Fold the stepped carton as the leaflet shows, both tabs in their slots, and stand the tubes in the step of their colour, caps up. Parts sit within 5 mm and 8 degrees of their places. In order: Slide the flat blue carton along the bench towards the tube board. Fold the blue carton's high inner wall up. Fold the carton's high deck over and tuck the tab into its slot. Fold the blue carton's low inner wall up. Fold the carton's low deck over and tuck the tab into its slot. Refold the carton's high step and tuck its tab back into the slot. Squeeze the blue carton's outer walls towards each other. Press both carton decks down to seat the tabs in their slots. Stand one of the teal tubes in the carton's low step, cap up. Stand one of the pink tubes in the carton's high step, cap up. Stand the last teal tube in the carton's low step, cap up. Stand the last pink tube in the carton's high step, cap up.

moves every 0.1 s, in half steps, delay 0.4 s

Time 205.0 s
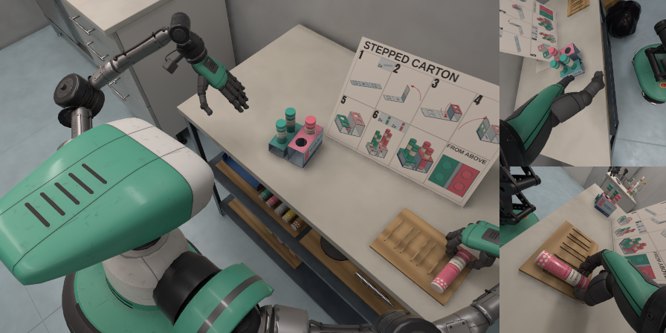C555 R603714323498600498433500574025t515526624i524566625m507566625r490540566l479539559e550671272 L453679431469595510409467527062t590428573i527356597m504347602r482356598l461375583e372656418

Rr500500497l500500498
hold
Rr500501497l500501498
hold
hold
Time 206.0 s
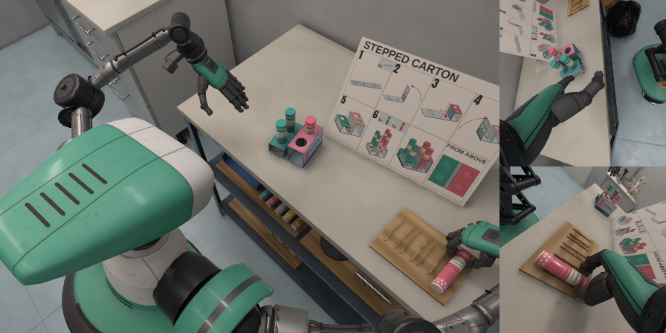C555 R603714323498600498433500574022t515528624i524566625m506566625r490541557l478541552e550671272 L453679431469595510409467527062t590428573i527356597m504347602r482356598l461375583e372656418

R451416553527480492500
R436420569533476490500
R428430579533476490500
R423440584531476491500e497500488
R420450589531478493500
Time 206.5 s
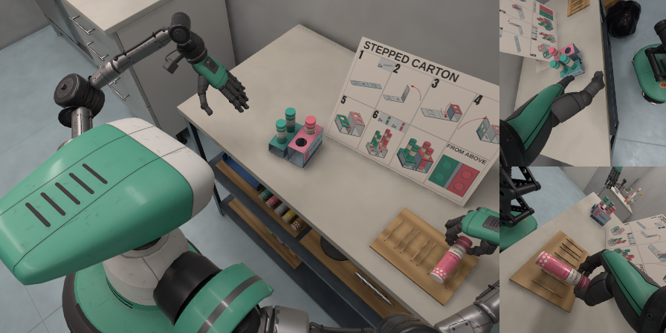C555 R599701328500600506428496570022t515528624i524566625m506566625r490542556l478542551e550669270 L453679431469595510409467527062t590428573i527356597m504347602r482356598l461375583e372656418

R418456589529478493500
R417462592529478493500
R417466592529480493500
R417470592527480494500
R415474592527480492500
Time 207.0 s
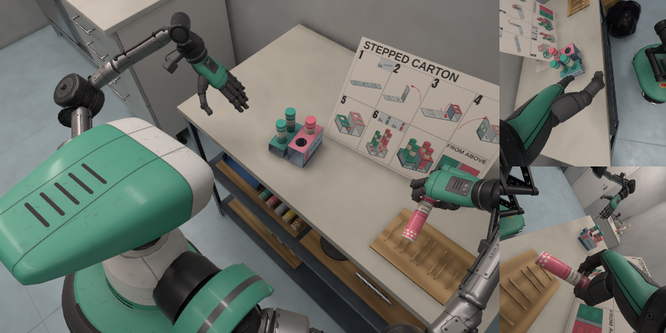C555 R580685349504594533415486551022t515528624i524566625m506566625r489543556l478542551e550669266 L453679431469595510409467527062t590428573i527356597m504347602r482356598l461375583e372656418

R413476593529480491500
R413480591529480493500
R413484591529478493500
R410488589529478491500
R410490589531478491500
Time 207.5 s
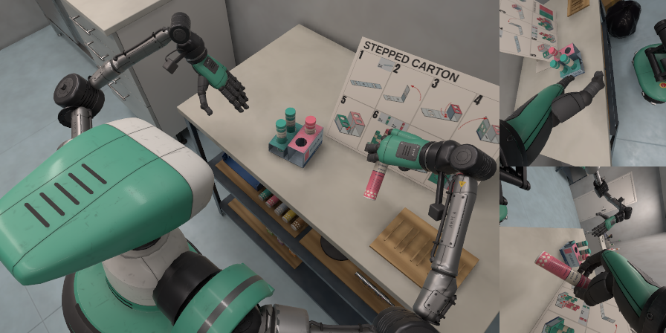C555 R559677373503584555406483531022t515528624i524566625m506566625r489543556l478542551e550672273 L453679431469595510409467527062t590428573i527356597m504347602r482356598l461375583e372656418

R409492585535476490500
R407498584538472489500
R412504572542470488500
R423508555542468486500
R442510532540470486500
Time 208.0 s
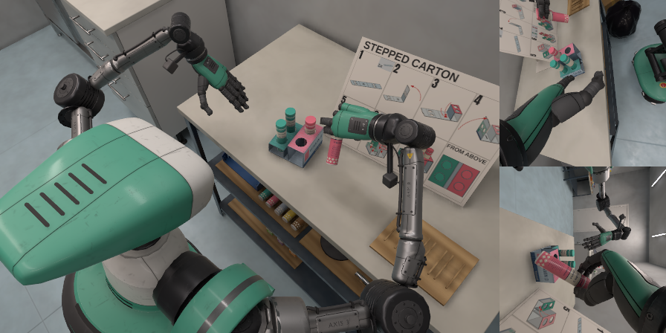C555 R535673397495567574402484508022t515528624i524566625m506565625r489543556l478542551e549677287 L453679431469595510409467527062t590428573i527356597m504347602r482356598l461375583e372656418

R463510511533476490500
R483508498521486495500
hold
R498500499502498500500
Ri497483494m499485494
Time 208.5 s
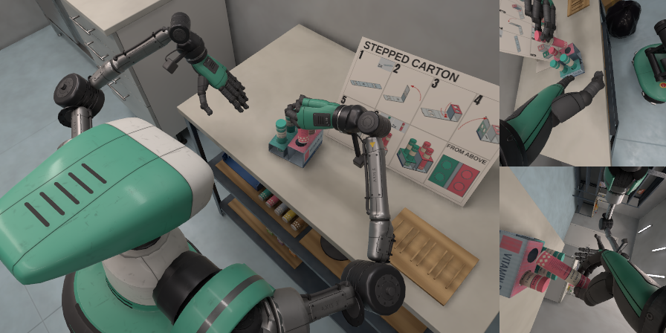C555 R515674411479539590402497479022t515528624i524566625m506565625r489543556l478542551e543685300 L453679431469595510409467527062t590428573i527356597m504347602r482356598l461375583e372656418

hold
hold
R498502500498498499500
R497506503495498497500
R495508503495498497500
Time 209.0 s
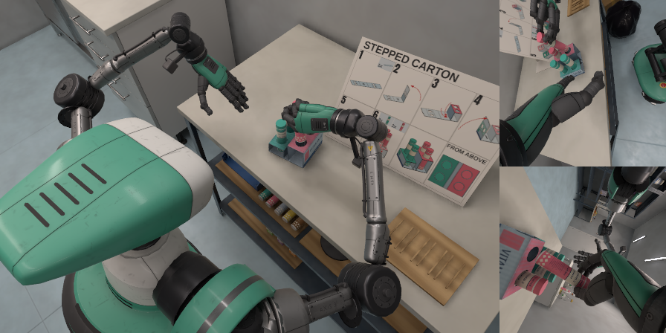C555 R514674411476534591403500474022t515528624i523566625m506565625r489543556l478542551e542688300 L453679431469595510409467527062t590428573i527356597m504347602r482356598l461375583e372656418

R497508503
R498510500
R500510500
R500510498
R500508498
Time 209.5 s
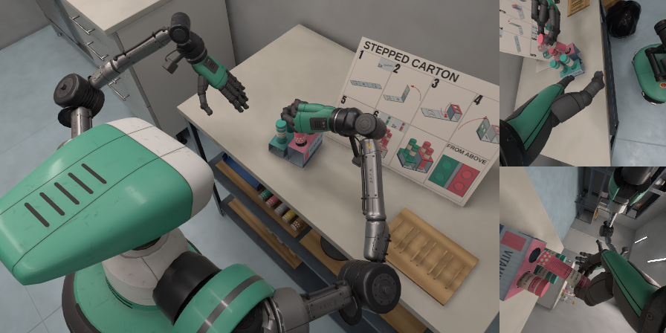C555 R513676412475536590404501473022t515528624i523566625m506565625r489543556l478542551e542687301 L453679431469595510409467527062t590428573i527356597m504347602r482356598l461375583e372656418

R500508498502500500500
R501508496506500501500
R503508493509500502500
R503506493
hold
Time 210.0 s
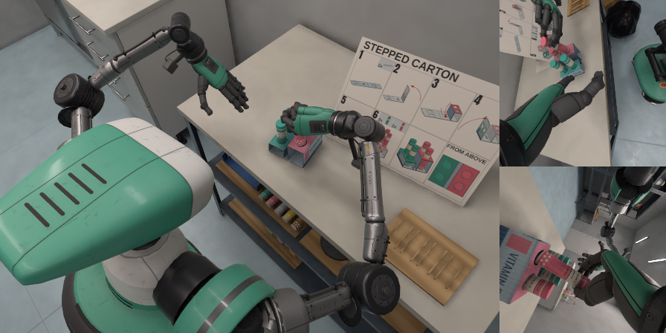C555 R513678411475536590404501473022t515528624i523566625m506565625r489543556l478542551e542688300 L453679431469595510409467527062t590428573i527356597m504347602r482356598l461375583e372656418

hold
hold
R501510487515500505500
R503524477529500508500
R506542472533500509500
R507550476530500507500
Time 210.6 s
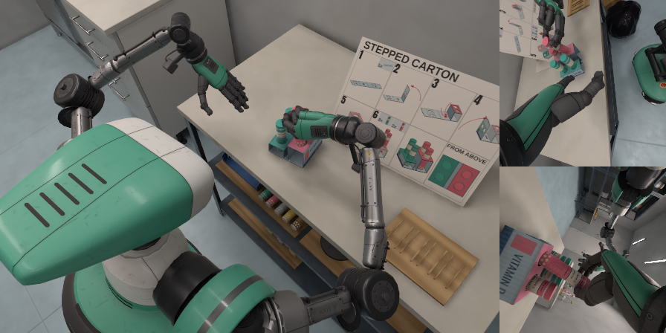C555 R514680411475532591404501473022t515528624i523566625m506565625r489543556l478542551e541691298 L453679431469595510409467527062t590428573i527356597m504347602r482356598l461375583e372656418

R505554485522500505500
R501550494513498503500
R500538498506498501500t503531488
R500528500502500501500
R500514500
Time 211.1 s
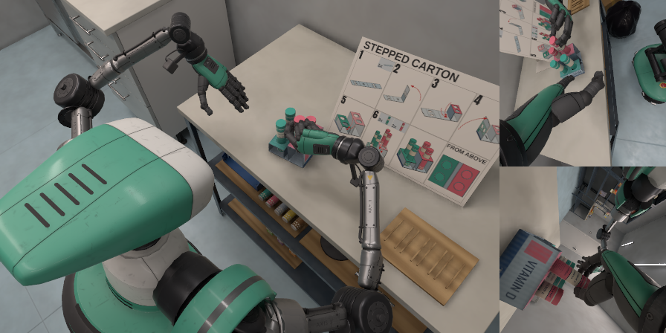C555 R515686406473512596404501473022t515528624i523566625m506565625r489543556l478542551e538701290 L453679431469595510409467527062t590428573i527356597m504347602r482356598l461375583e372656418

hold
hold
R500502500t501516495i499491497m500492497
Rt501500500i500499500m500499500
Rt500499500i500501500m500501500
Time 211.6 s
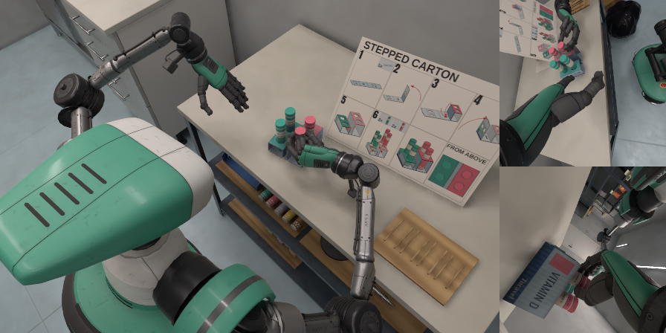C555 R515695405473505596404501473022t514528624i523566625m506565625r489543556l478542551e535707287 L453679431469595510409467527062t590428573i527356597m504347602r482356598l461375583e372656418

Rt500499500i500502500m500502500
Rt500499500i500502500m500502500
Rt501498500i500503500m500503500
Rt501492500i500508500m500508500r500499502l500499501
Rt501492500i500508500m500508500r500498506l501497503
Ri501505500l501498505
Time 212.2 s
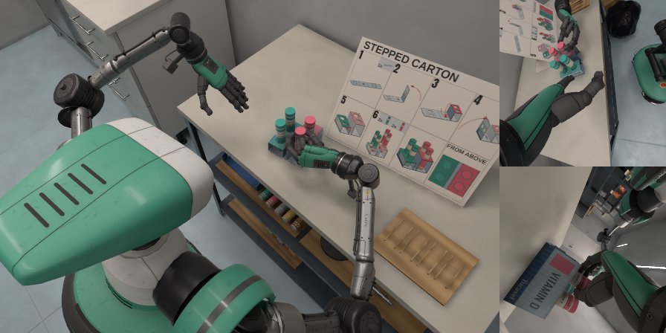C555 R515695405473506596404501473027t514525624i523568625m506568625r489543556l478542551e535707287 L453679431469595510409467527062t590428573i527356597m504347602r482356598l461375583e372656418

Rl501499503
Rr500500502l500500502
Rr500500502l500500502
R501494494
R504486483r500500502l501500502
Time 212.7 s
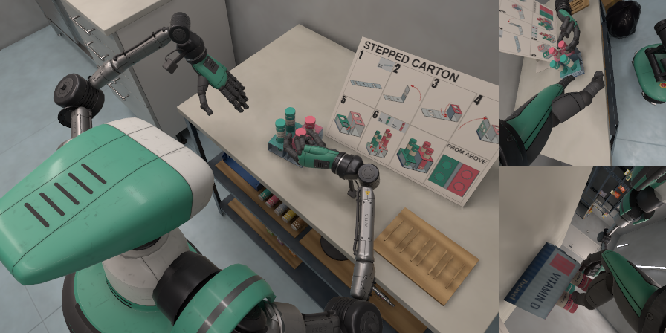C555 R515695405473506596404501473044t515517624i523576625m506576626r490540562l479539555e535707287 L453679431469595510409467527062t590428573i527356597m504347602r482356598l461375583e372656418

R508468471495500497500r500500502l501500502
R510450463485500495500
R510428456474500494500
R512416446467500491500
R514410439465500490500
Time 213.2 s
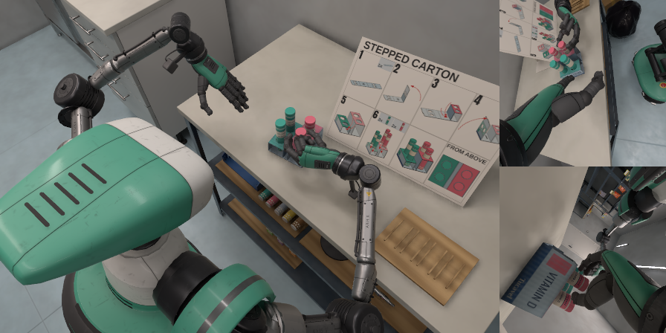C555 R516693403473506596404501473045t515516624i524576625m506577626r490541565l479539558e535707286 L453679431469595510409467527062t590428573i527356597m504347602r482356598l461375583e372656418

R517410432463500490500
R516420437467500491500
R512440448474500494500
R509464467483498496500
R505484485
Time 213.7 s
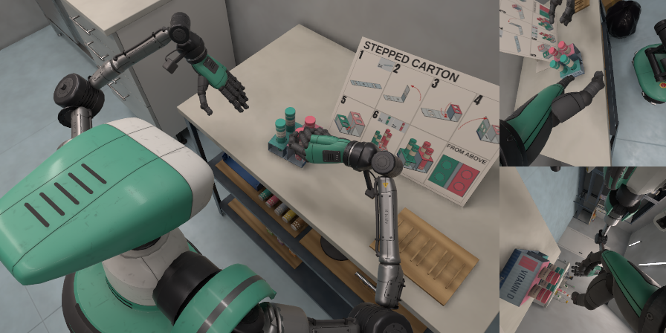C555 R519676390475531592404502473045t515516624i524576625m506577626r490541566l479539559e544693280 L453679431469595510409467527062t590428573i527356597m504347602r482356598l461375583e372656418

R501496498498500500500
hold
hold
hold
hold
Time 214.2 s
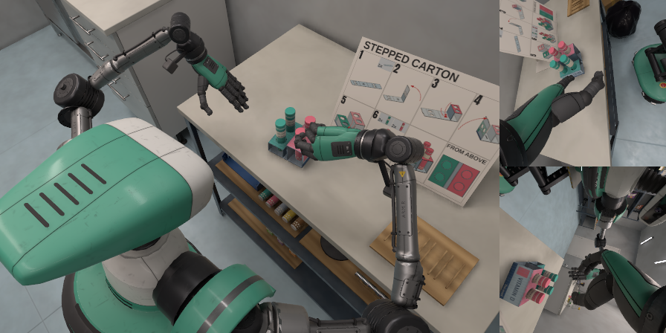C555 R522665380476547585404501472045t515516624i524576625m506577626r490541566l479539559e548681278 L453679431469595510409467527062t590428573i527356597m504347602r482356598l461375583e372656418

hold
hold
hold
hold
hold
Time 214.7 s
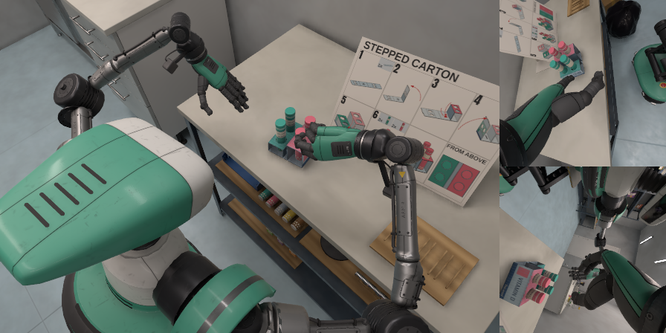C555 R522665381476547585404501473045t515516624i524576625m506577626r490541566l479539559e548681278 L453679431469595510409467527062t590428573i527356597m504347602r482356598l461375583e372656418

hold
hold
hold
hold
hold
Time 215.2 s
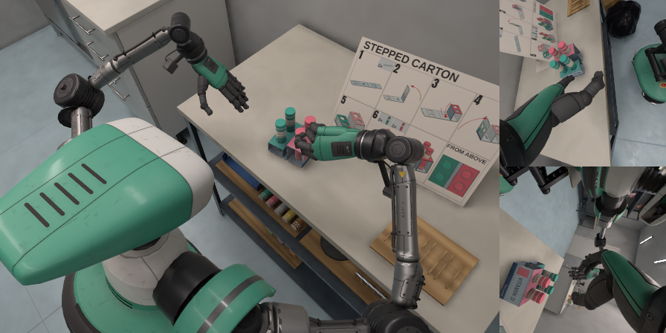C555 R522665381476547585404501473045t515516624i524576625m506577626r490541566l479539559e548681278 L453679431469595510409467527062t590428573i527356597m504347602r482356598l461375583e372656418

done
